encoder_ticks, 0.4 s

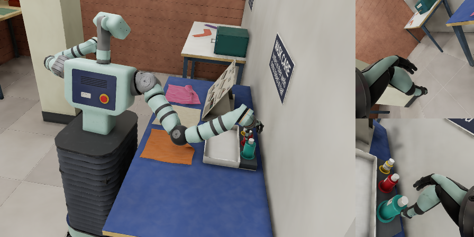R joints -33 43 98 82 108 -103 0, 25 -766 157, 15 -11 -98, 78 -60 18, 66, tips 12 0 105, 18 78 105, 4 78 105. L joints 56 60 -25 134 91 -125 107, 481 201 170, 10 0 -99, -99 0 -10, 50, tips 12 -8 105, 18 -71 106, 3 -71 106. Torso joints 182. Base. Camera -1135 -657 911, 83 18 -53, 26 -96 7
1673,2532,3163,2981,3274,872,2044,66,12,0,105,18,78,105,4,78,105,2680,2733,1768,3578,3086,624,3261,50,12,-8,105,18,-71,106,3,-71,106,182,0,0,2048

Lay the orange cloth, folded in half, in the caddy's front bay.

1665,2538,3165,2982,3281,870,2052,66,12,0,104,18,79,105,4,78,105,2679,2732,1767,3577,3084,624,3260,51,12,-8,105,17,-71,106,3,-71,106,182,0,0,2048
